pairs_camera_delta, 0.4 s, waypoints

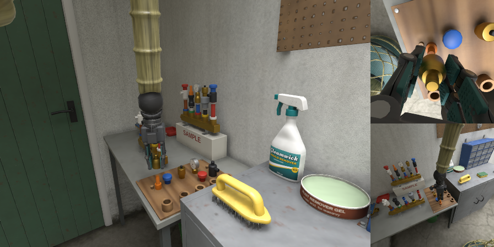R -108 145 714, 5 96 27, 100 -5 1, 33. Camera 449, -4 -96 -28

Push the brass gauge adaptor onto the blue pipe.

position x=-37 y=-129 z=+97 rotation rx=+0.1 ry=+0.0 rz=+0.1 grip=-31
